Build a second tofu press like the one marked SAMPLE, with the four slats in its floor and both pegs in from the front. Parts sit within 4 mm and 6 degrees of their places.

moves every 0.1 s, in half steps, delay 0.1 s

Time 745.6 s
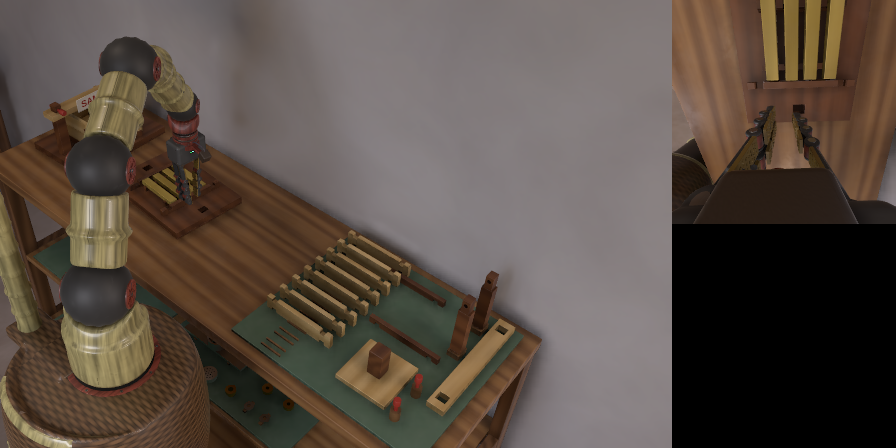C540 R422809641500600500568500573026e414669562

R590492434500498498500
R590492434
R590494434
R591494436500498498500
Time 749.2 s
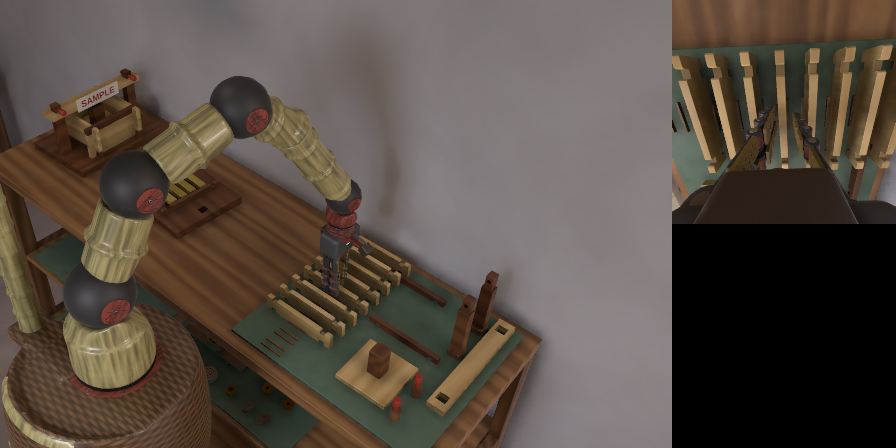C540 R517821574499600500564501577026e467670531

R498496498500500500481
hold
hold
R500496498
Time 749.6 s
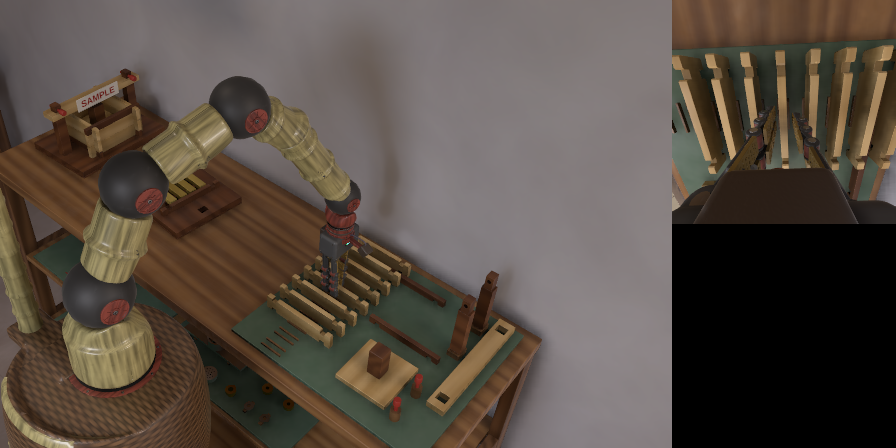C540 R517821574499600500564500577026e466670532

hold
hold
hold
hold
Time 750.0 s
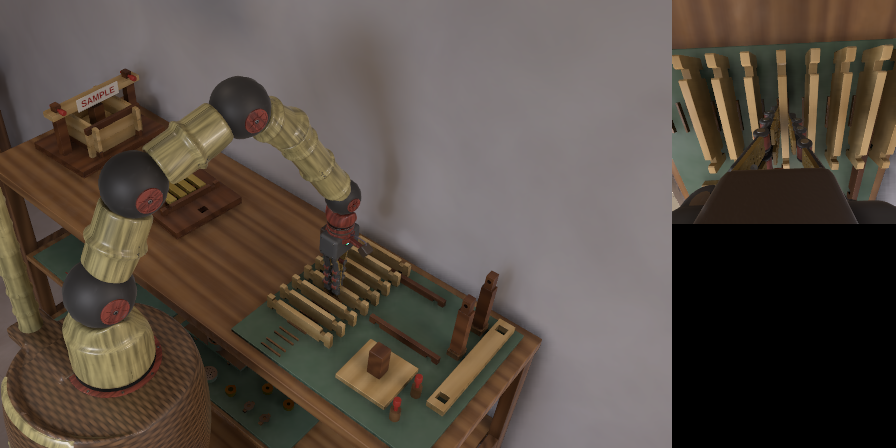C540 R517821573499600500564500577012e466670531

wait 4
R499496496
hold
hold
hold
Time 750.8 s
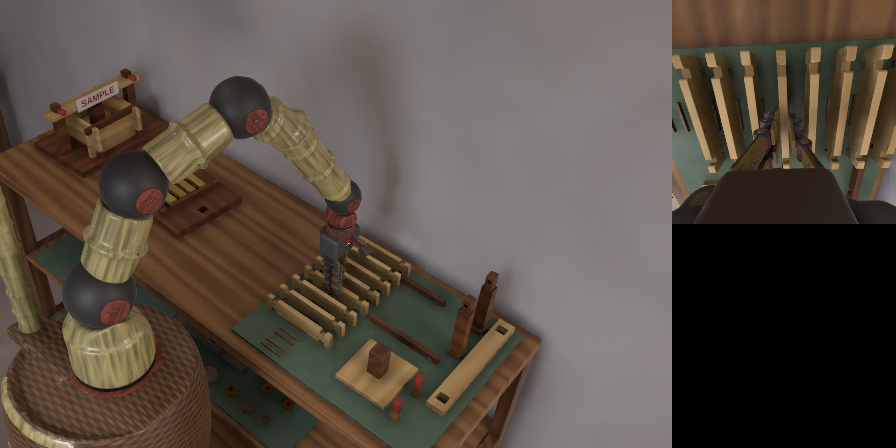C540 R518821573499600500564500577012e467670531

R494466503
R487438512
R462434537
R437456562500502500500
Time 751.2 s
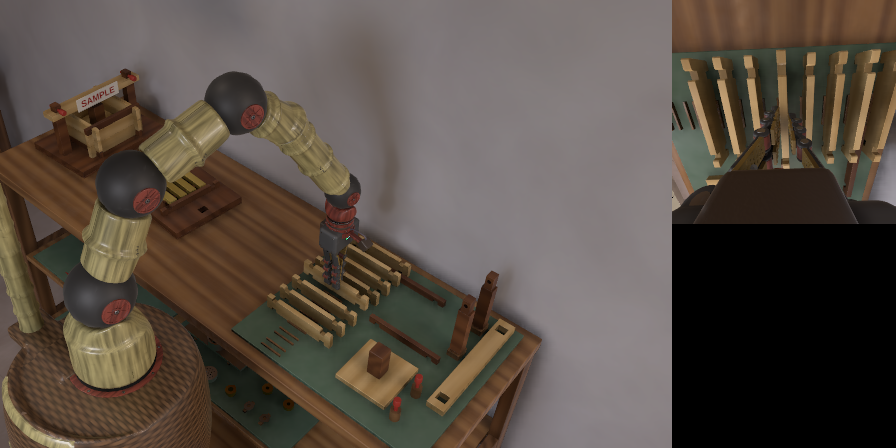C540 R517815574500600500564500577012e463666530

R426474580
R422486585
R422492583502502500500
R422494581
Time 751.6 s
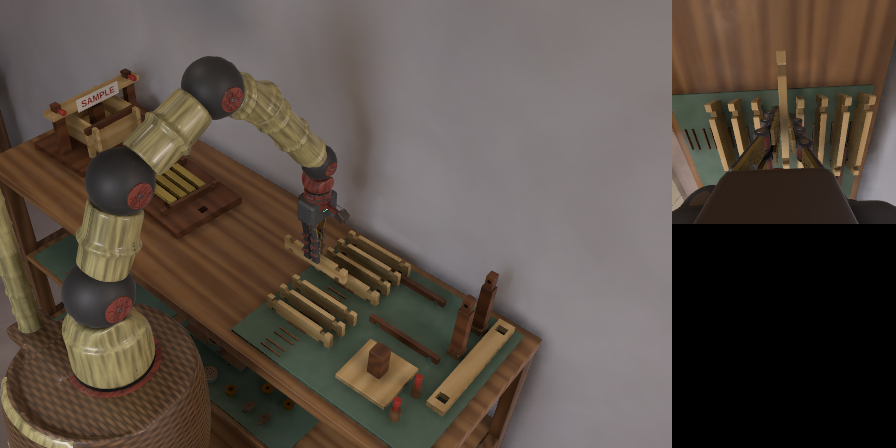C540 R502808590500600500565500576012e454663536

R421494579
R424494580
R424494580502502502500
R424496580
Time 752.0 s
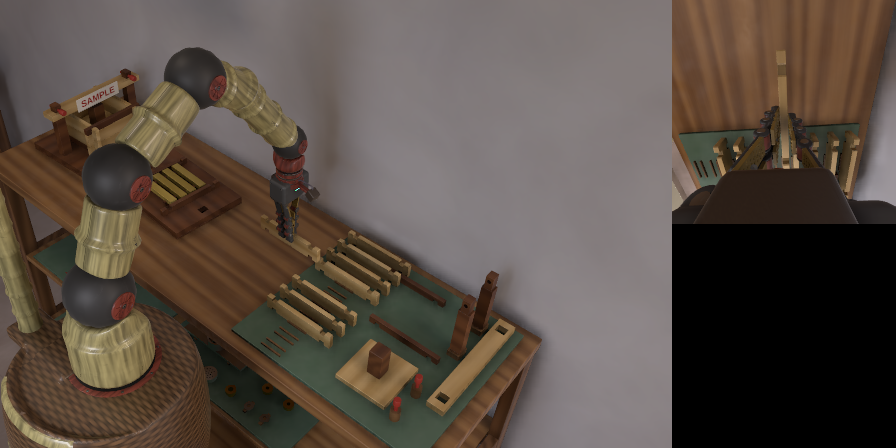C540 R485808608501600500565499576012e445664545

R424494580502502500500
R424494580
R424494580502502502500
R424494580502502502500
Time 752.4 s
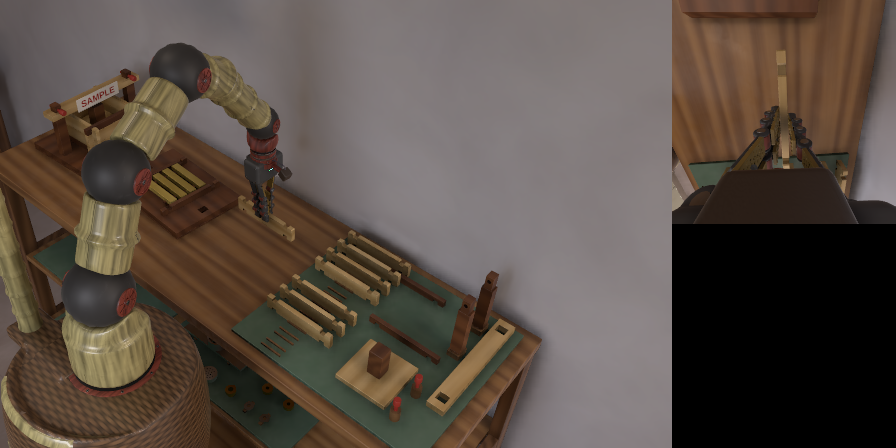C540 R469807626502600500567499575012e437667554

R426492580
R423494578504502499500
R424494580
R424494580
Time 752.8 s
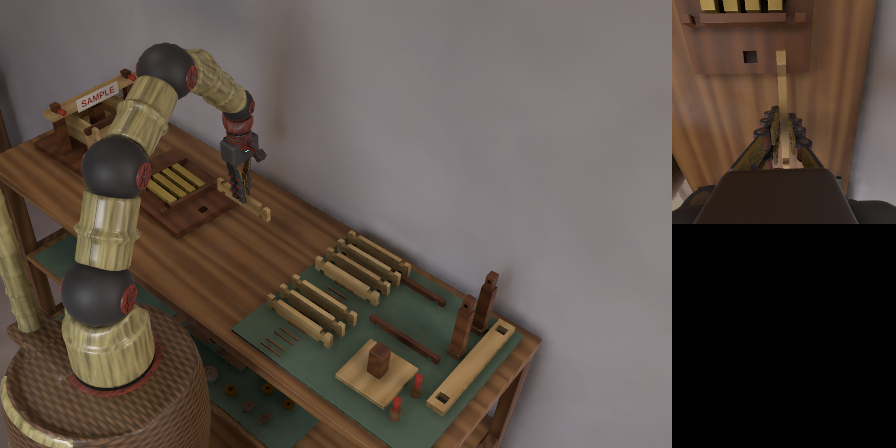C540 R452807644502600501568498574012e429672563

R424494580
R424494580502502500500
R423494578
R425494578
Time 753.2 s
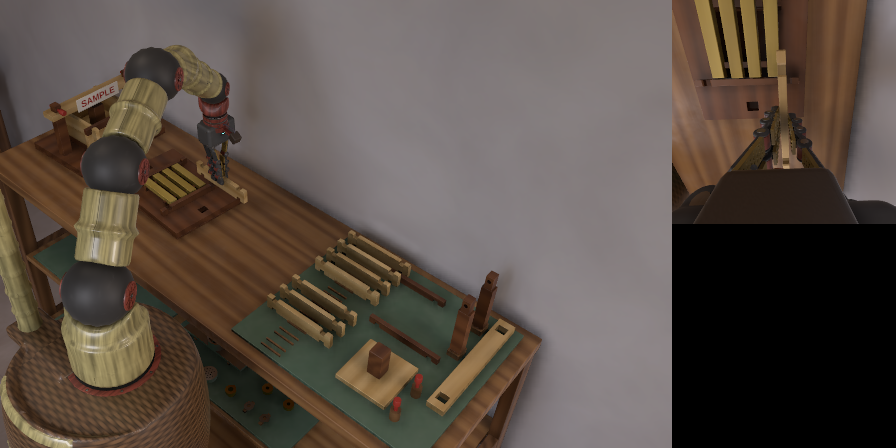C540 R436806662503600501568497573011e420681572

R427498576502502502500
R432506569
R448516553
R466518535
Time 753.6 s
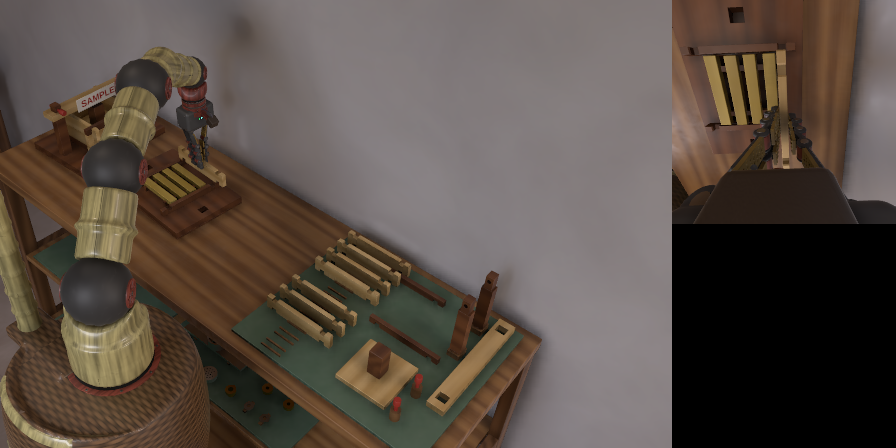C540 R420807679503600501569498572011e412693582

R486510514
hold
R501494494502500500500
hold
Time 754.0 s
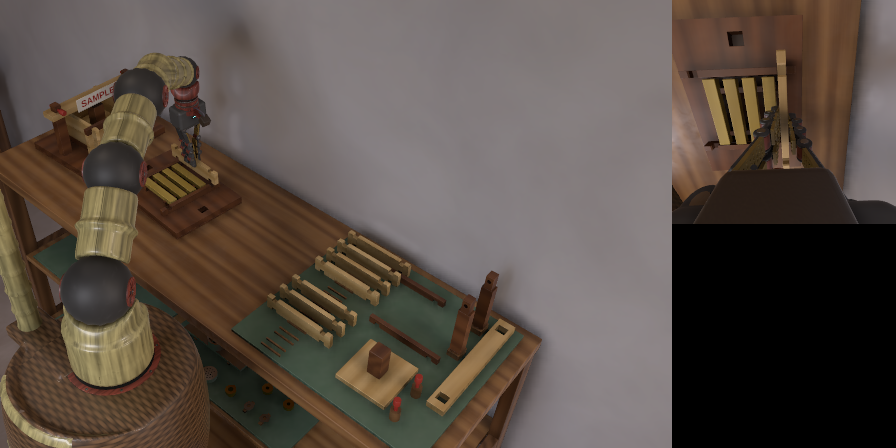C540 R415810684502600501569497572012e410699585

hold
hold
hold
hold
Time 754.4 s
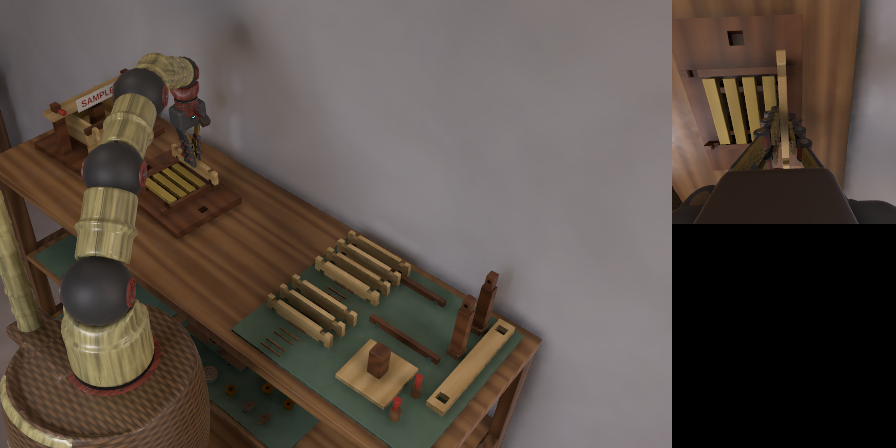C540 R415810684503600502569497572012e410699585

hold
R500502498
R500508500
R500512498
R500510498
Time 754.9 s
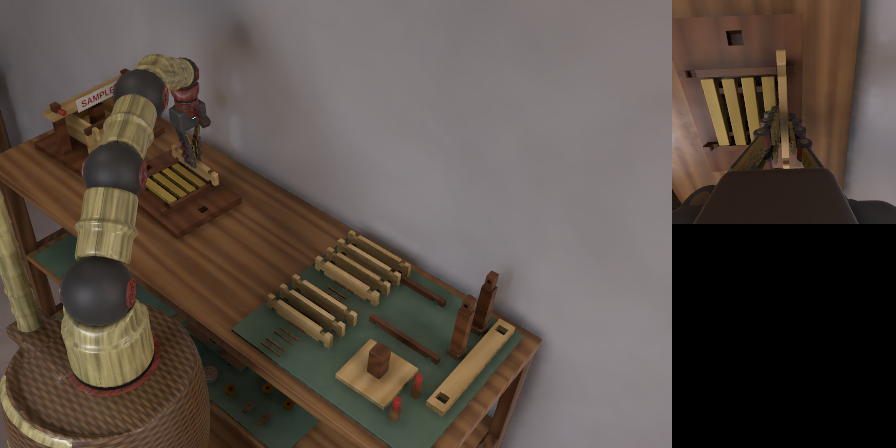C540 R415812684503600502569497572012e410700585

R499510496
R499510496
R499510496
R499510496
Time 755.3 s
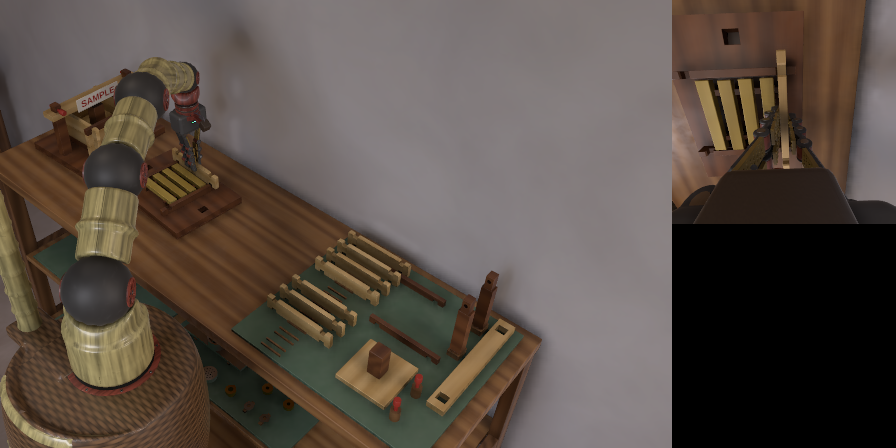C540 R415815684503600502569497572012e410702586

R499508496
R501504496
hold
hold
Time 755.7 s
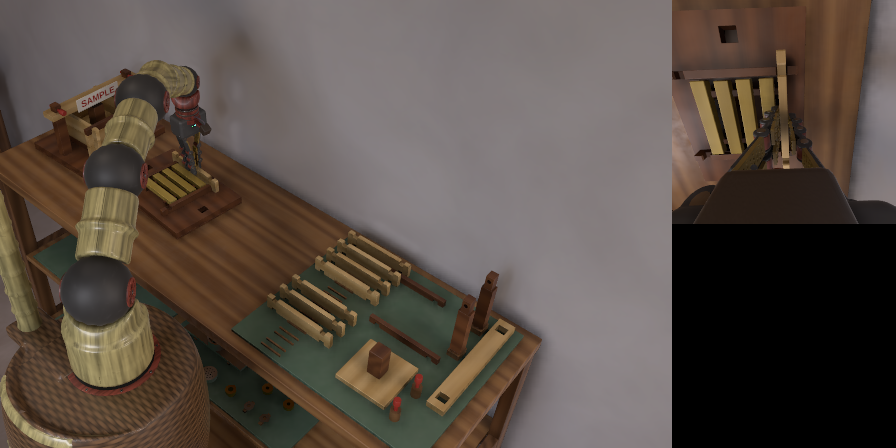C540 R415817684502600502569497572012e410703586

hold
R499498496500500500512
hold
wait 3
R500494498
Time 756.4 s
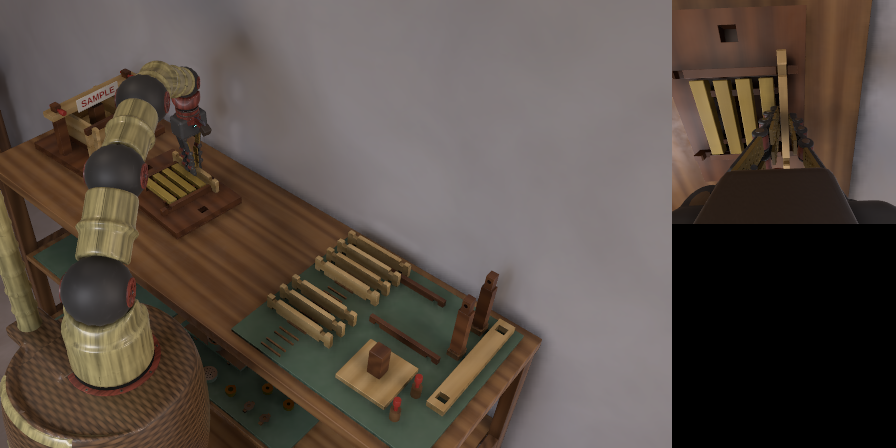C540 R415818684502600502569497572017e410704587

hold
hold
R503480494
R509452489
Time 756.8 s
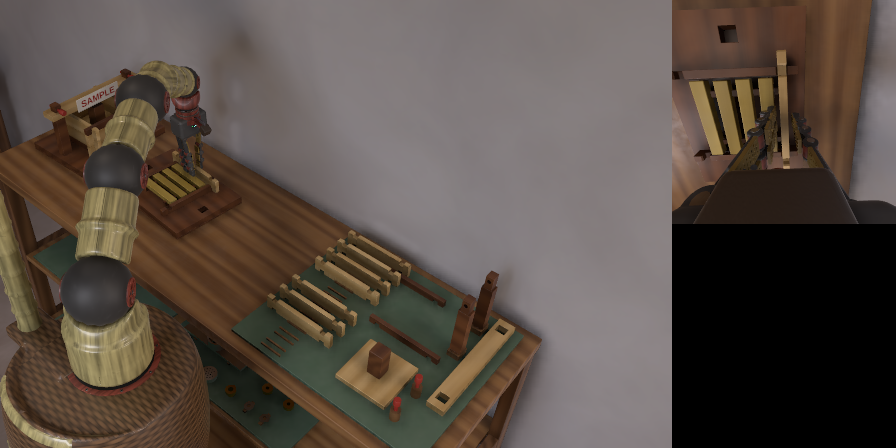C540 R415818684502600502569497572024e410704587

R527438472
R554450447
R575470428500498500504
R581484423
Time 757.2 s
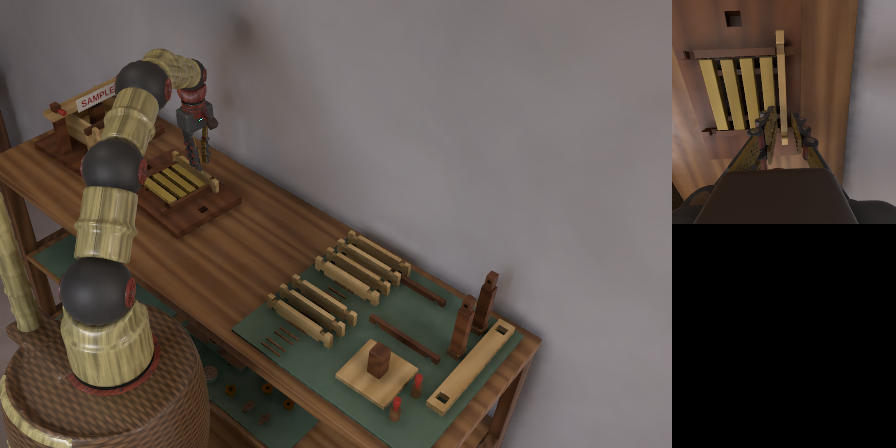C540 R423808677502600502569497572024e413693581

R581492423
R581494421498498500500
R581494421
R581494421
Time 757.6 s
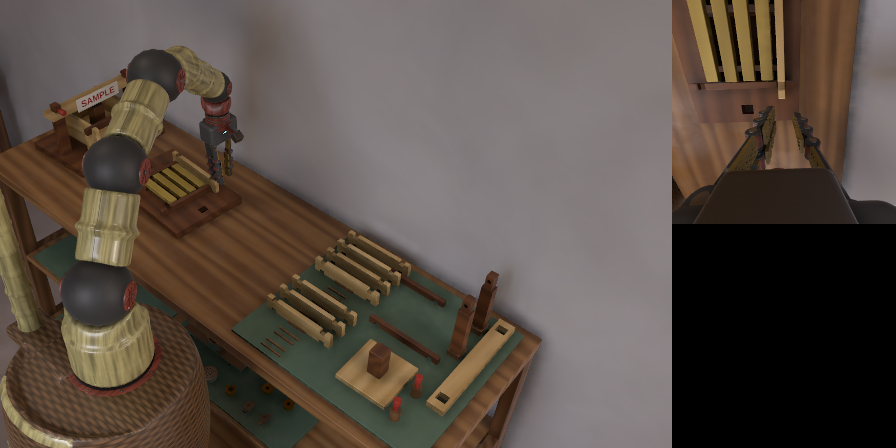C540 R441807660502600503568497573028e422681572

R581496421498500500500
R581496423498498500500
R581496423
R581494423
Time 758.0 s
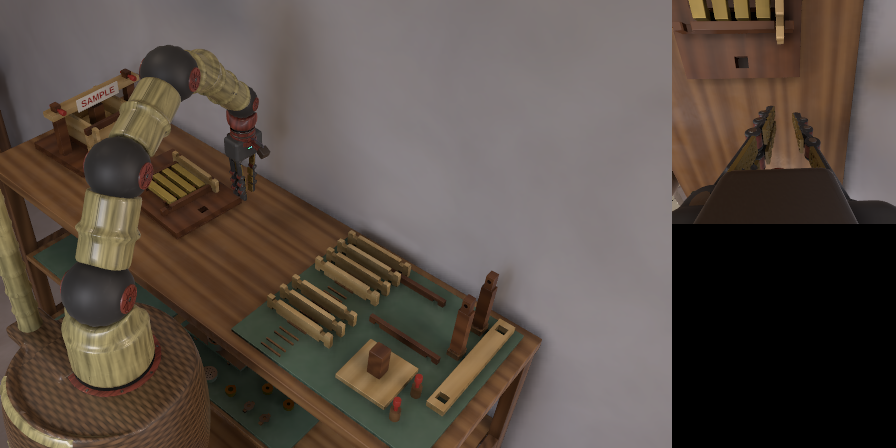C540 R458806644501600502567497574028e431674563

R581494421498498500500
R581494421
R581496421
R581496421498498498500
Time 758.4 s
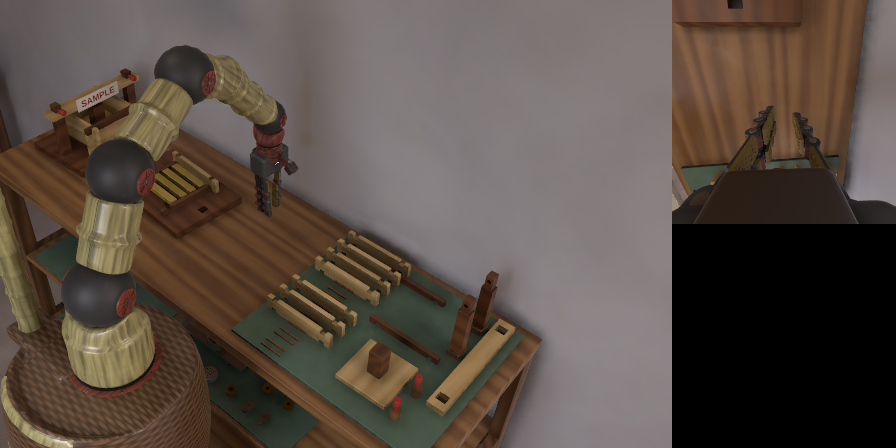C540 R476806628500600502567498575028e440669555

R581496423
R581496423
R581496421498500500500
R581496421498498500500
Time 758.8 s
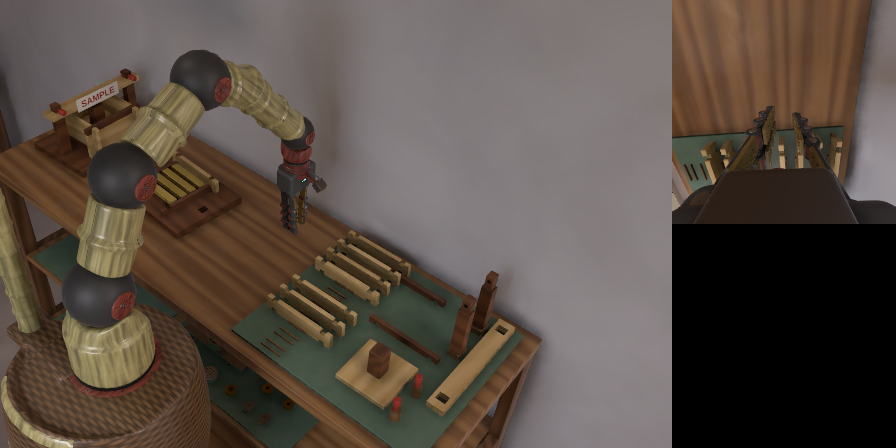C540 R493806611501600502566498575028e448666546

R581496423
R581496423
R581498423498498498500
R579502423
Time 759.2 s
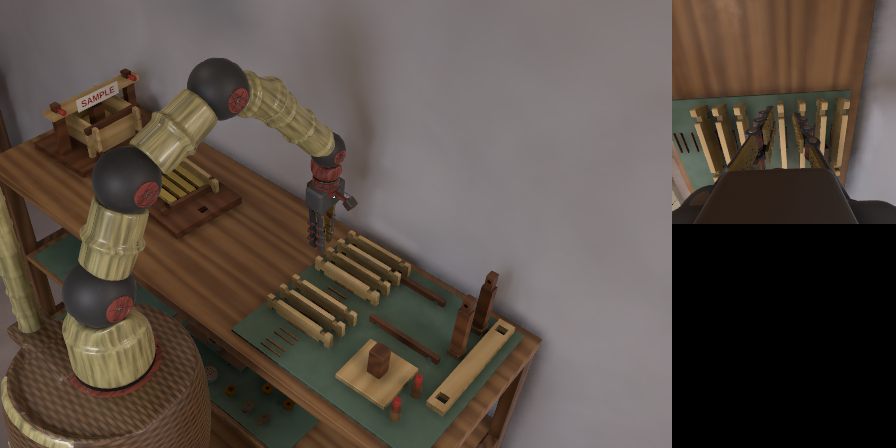C540 R511806595500600501565499576028e457665538

R568510433
R552520449
R530518470
R511508489
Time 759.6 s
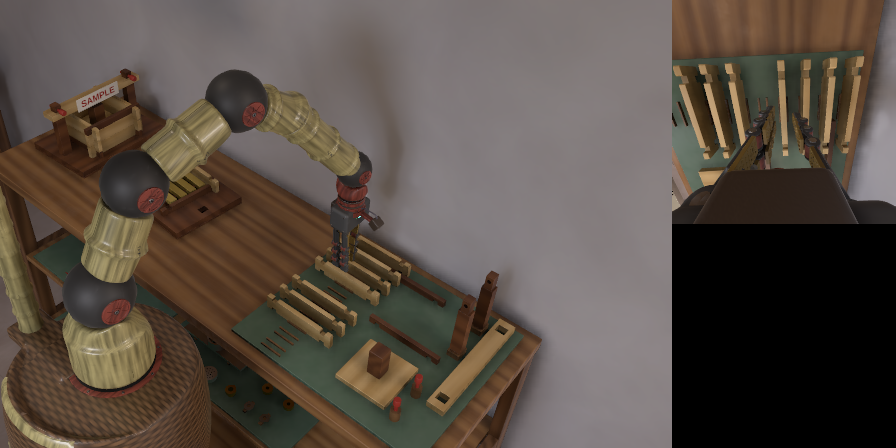C540 R524809582500600501565500576028e465667533

hold
hold
R498496498500500500500
hold
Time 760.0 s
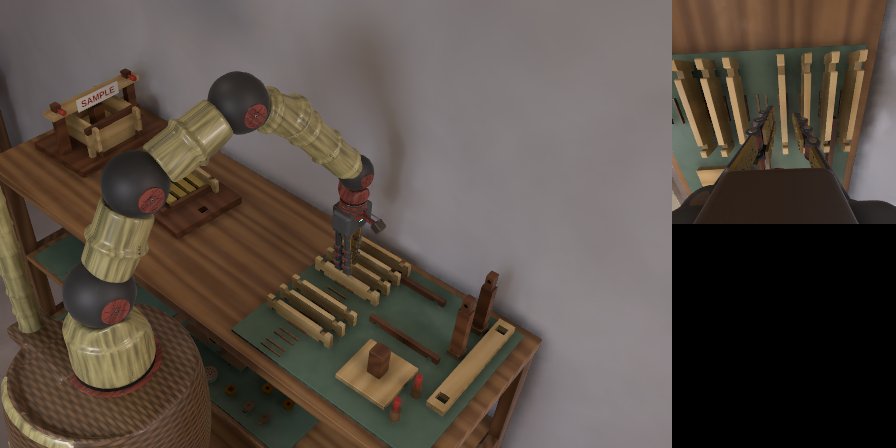C540 R525810582500600500564500576028e466668532

hold
R498522498500498500500
R496546497
R496552497
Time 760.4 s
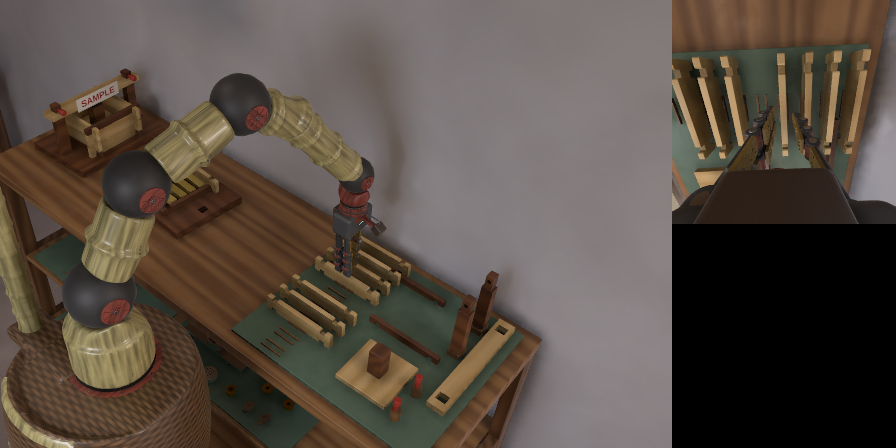C540 R525813581500600500564500577028e467669533

R500536500500500500500
R498516498
R498502496
hold
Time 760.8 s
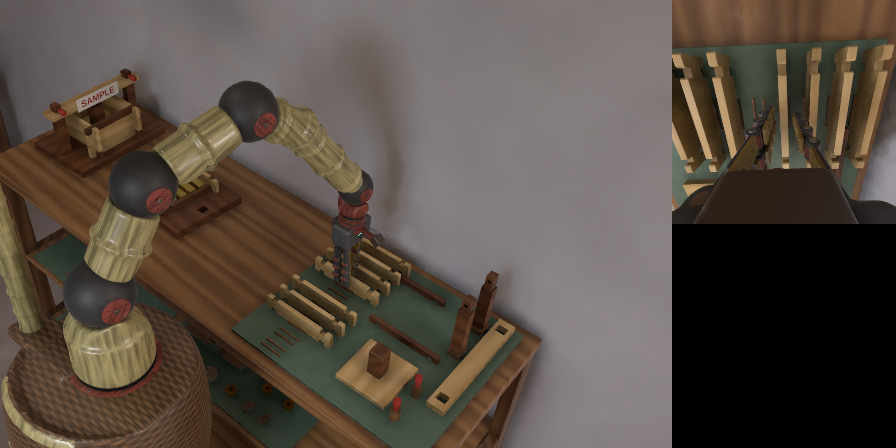C540 R525821582500600500564500577028e469674535

R498498498500500500479
hold
hold
R500496498
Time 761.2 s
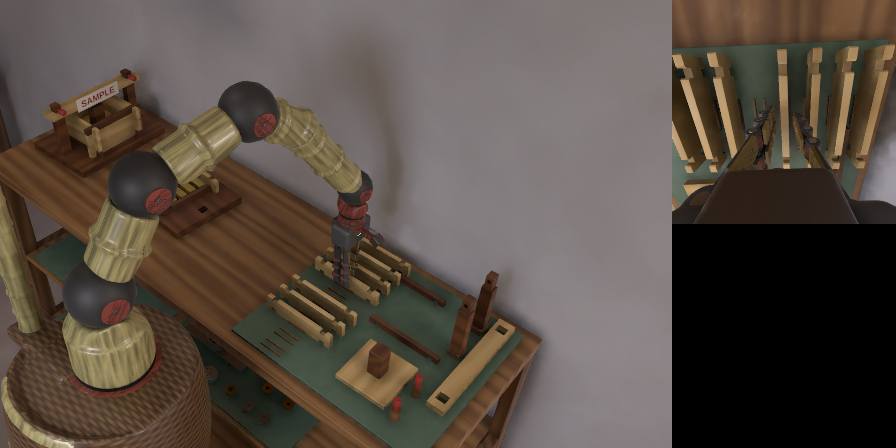C540 R524821582500600500564500577028e469674535

hold
hold
hold
hold
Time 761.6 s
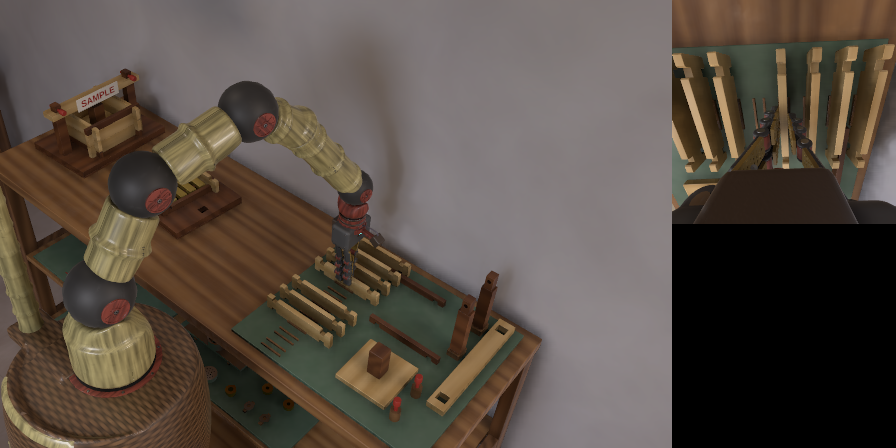C540 R525821581500600500564500577012e470674535

hold
hold
R494468501
R487440506
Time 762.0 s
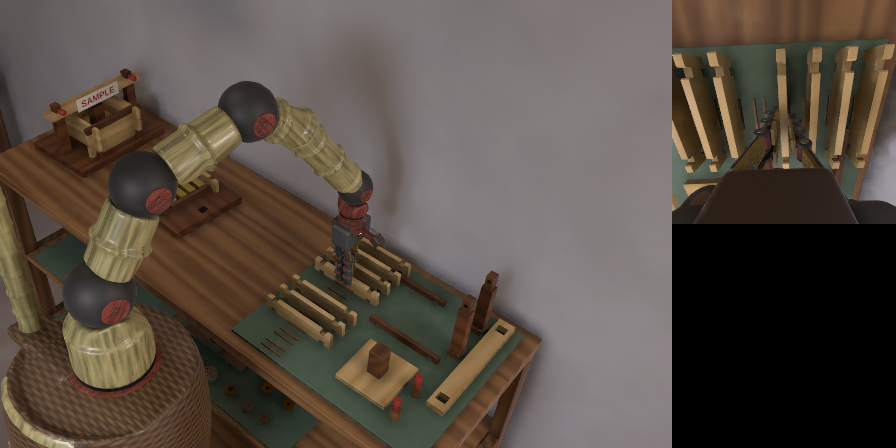C540 R524820581499600500564501577011e470674535

R456436522
R426454538
R410474550498502500500
R406484554
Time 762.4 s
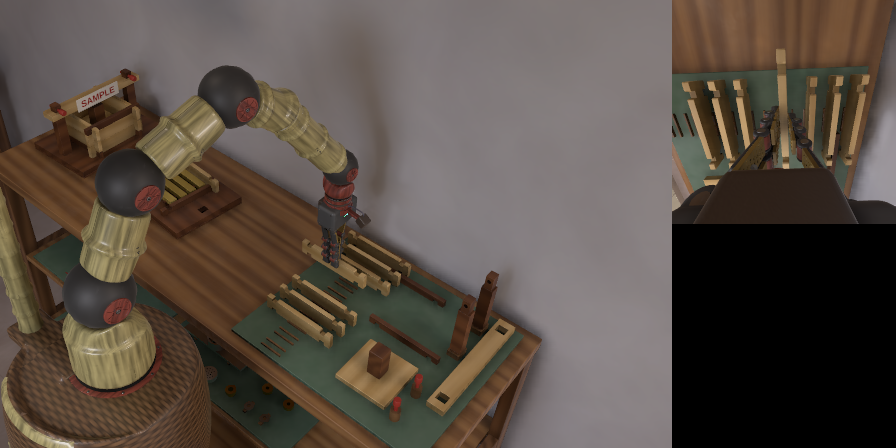C540 R514809587500600500564500577011e461667535

R404492553
R406494550
R405494548502502502500
R406492550
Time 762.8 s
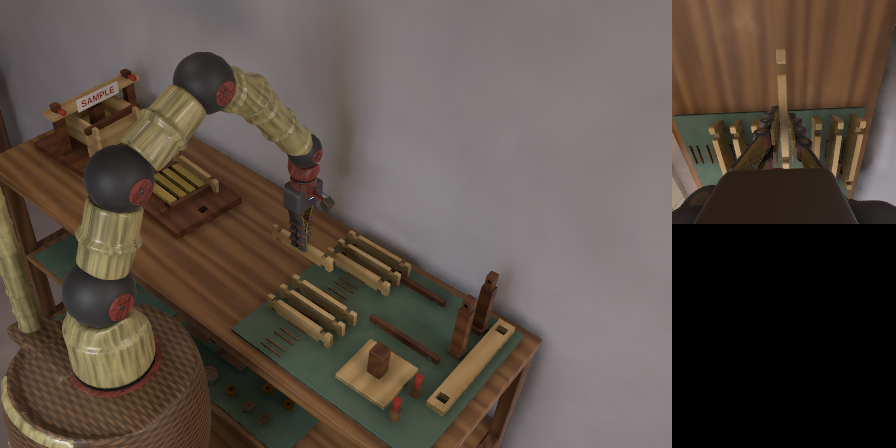C540 R493808599500600499565501576011e450664540

R406494550500502502500
R406496550
R406494550500502502500
R406494550
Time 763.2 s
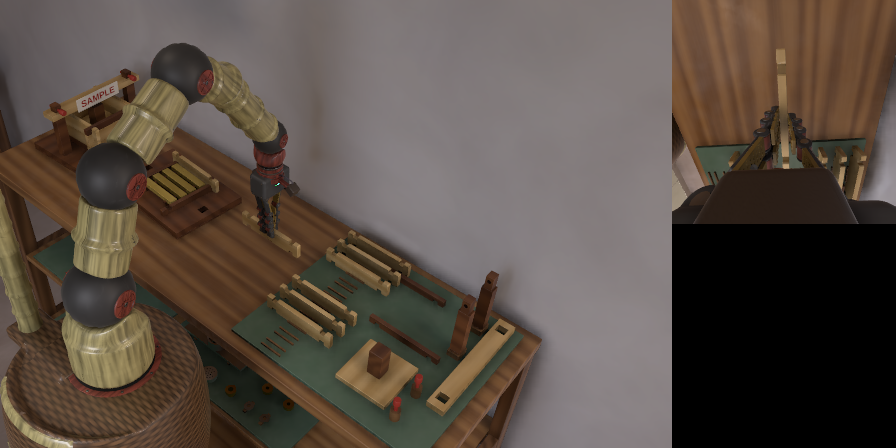C540 R472808610500600498566501575011e440663545

R408494550
R408494550502502502500
R405494548
R405494548500502502500
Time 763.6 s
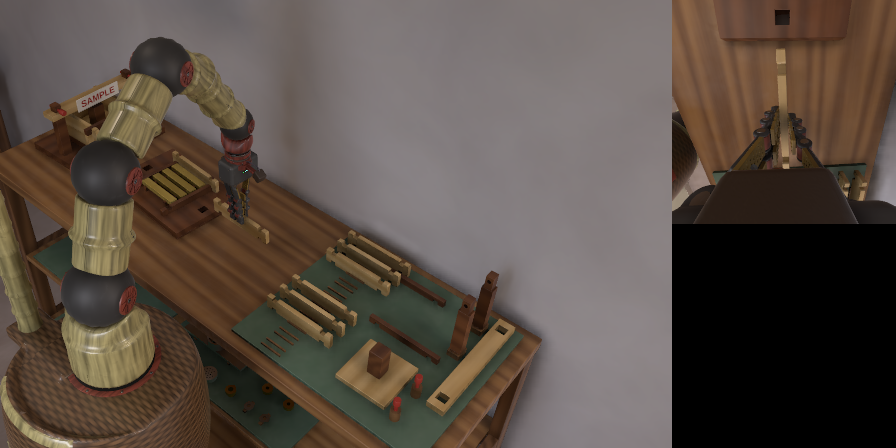C540 R452807622500600499567501574011e430663551

R406494550
R408494550
R408494550
R406492550502502502500
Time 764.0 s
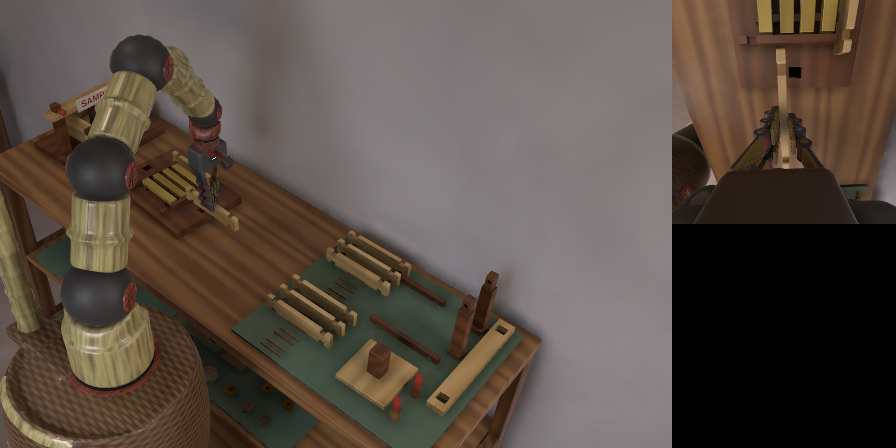C540 R432807633500600498567501574011e420666557

R405492548
R405494548500502502500
R406494550
R408498550500502502500
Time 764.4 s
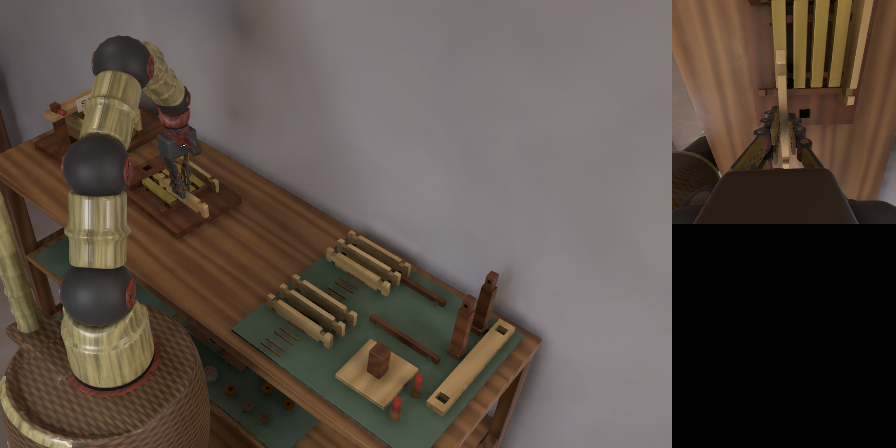C540 R411806644500600498568501573011e410669562

R411500548
R419506543
R437514530
R460518519
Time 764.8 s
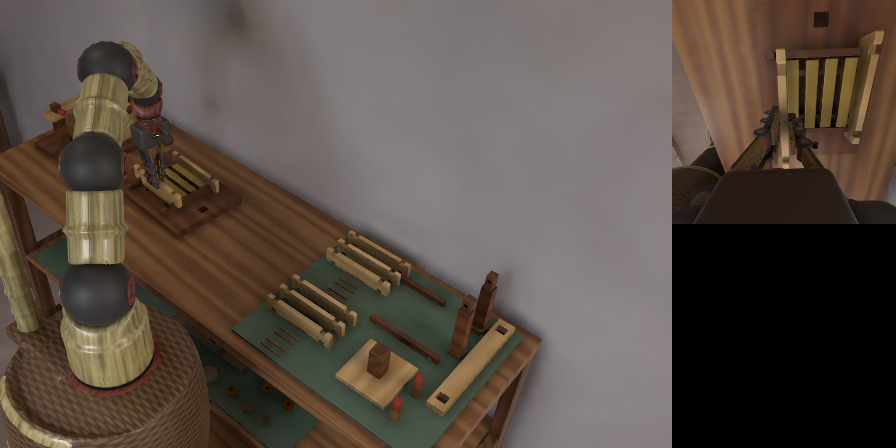C540 R393808655500600498569502572011e401676569

R483512506
hold
hold
hold
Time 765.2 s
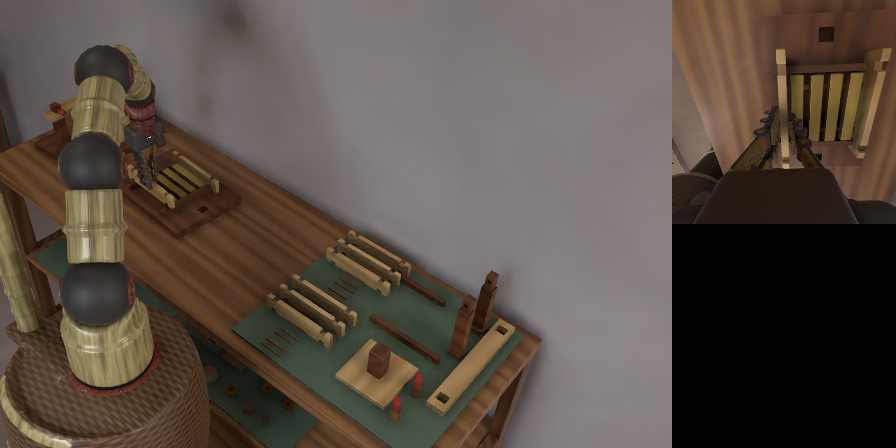C540 R389810656499600498569502572011e398680572

R500496498
hold
hold
hold
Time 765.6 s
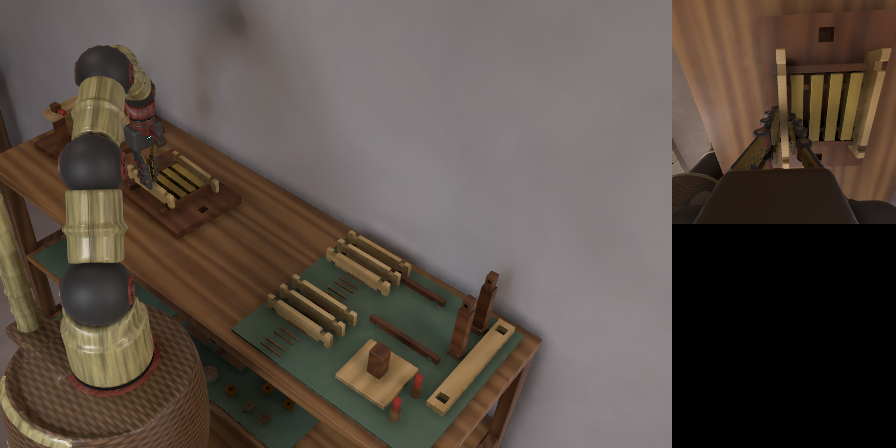C540 R389810657499600498569502572011e398680572

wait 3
R501500496
R501504496
R501508496
R501510496
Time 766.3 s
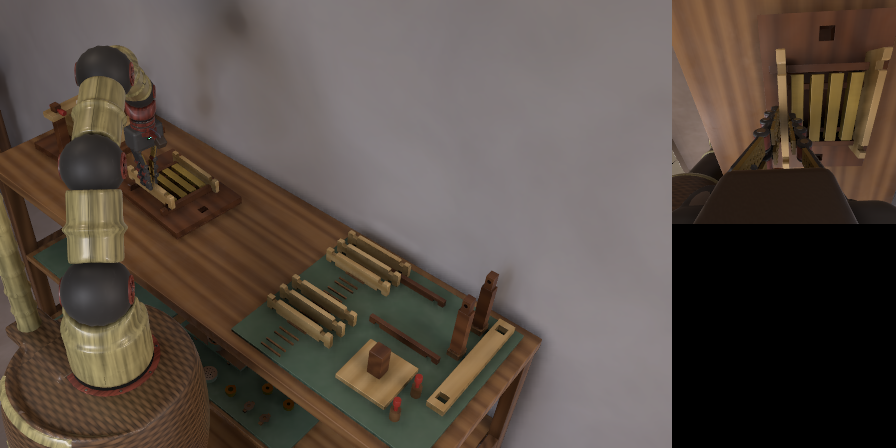C540 R389811656499600498569502572011e398680572

R499512496
R500512498
R500510498
R501510496
